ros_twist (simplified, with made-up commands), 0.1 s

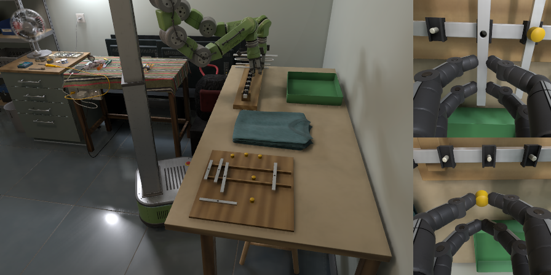R 547 -84 163, 18 -7 -98, 37 93 0, 11, tips 18 -13 146, 18 14 147, -18 4 146, -18 -7 146. L 622 91 124, -2 2 -100, 38 92 1, 7, tips 18 11 146, 18 -11 146, -18 -12 146, -18 11 146. Base. Camera -3 -1671 827, 13 83 -54, 98 -19 -4

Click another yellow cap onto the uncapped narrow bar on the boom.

right_twist: {linear: {x: 0.000, y: 0.000, z: 0.000}, angular: {x: 0.00, y: 0.00, z: 0.00}}
right_gripper: {position: 0.000}
right_thumb: {thumb_x: 0.000, thumb_y: 0.000, thumb_z: 0.000}
right_index: {index_x: 0.000, index_y: 0.000, index_z: 0.000}
right_middle: {middle_x: 0.000, middle_y: 0.000, middle_z: 0.000}
right_ring: {ring_x: 0.000, ring_y: 0.000, ring_z: 0.000}
left_twist: {linear: {x: 0.002, y: 0.006, z: -0.029}, angular: {x: -0.01, y: 0.04, z: -0.04}}
left_gripper: {position: 0.000}
left_thumb: {thumb_x: 0.000, thumb_y: 0.000, thumb_z: 0.000}
left_index: {index_x: 0.000, index_y: 0.000, index_z: 0.000}
left_middle: {middle_x: 0.000, middle_y: 0.000, middle_z: 0.000}
left_ring: {ring_x: 0.000, ring_y: 0.000, ring_z: 0.000}
cmd_vel: {linear: {x: 0.000, y: 0.000}, angular: {z: 0.00}}
